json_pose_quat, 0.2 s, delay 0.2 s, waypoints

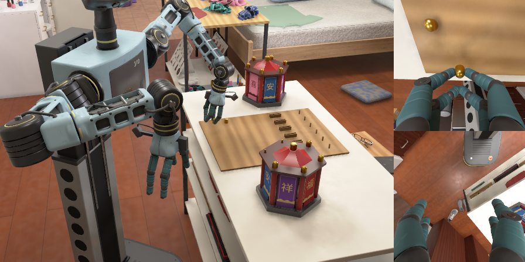R 385 -275 314, 0 0 -100, 0 100 0, 112, tips 19 -66 131, 19 66 131, -19 66 131, -19 -66 131. L 206 443 64, -21 -16 -97, 60 -80 0, 12, tips 19 15 130, 19 -13 130, -19 -5 130, -19 6 130. Base. Camera 814 -1062 979, -35 78 -51, 92 40 -1
{"right": {"position": [0.385, -0.275, 0.314], "rotation": [0.001, 0.000, -1.000, 0.000], "gripper": 0.112, "thumb": [0.019, -0.066, 0.131], "index": [0.019, 0.066, 0.131], "middle": [-0.019, 0.066, 0.131], "ring": [-0.019, -0.066, 0.131]}, "left": {"position": [0.206, 0.443, 0.064], "rotation": [0.041, 0.940, 0.316, -0.123], "gripper": 0.012, "thumb": [0.019, 0.015, 0.130], "index": [0.019, -0.013, 0.130], "middle": [-0.019, -0.005, 0.130], "ring": [-0.019, 0.006, 0.130]}, "base": [0.000, 0.000, 0.000]}

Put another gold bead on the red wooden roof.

{"right": {"position": [0.386, -0.275, 0.314], "rotation": [0.000, 0.000, -1.000, 0.000]}, "left": {"position": [0.308, 0.334, 0.134], "rotation": [0.050, 0.920, 0.369, -0.122], "gripper": 0.000, "thumb": [0.019, 0.000, 0.124], "index": [0.019, 0.010, 0.119], "middle": [-0.019, 0.017, 0.117], "ring": [-0.019, -0.015, 0.117]}}
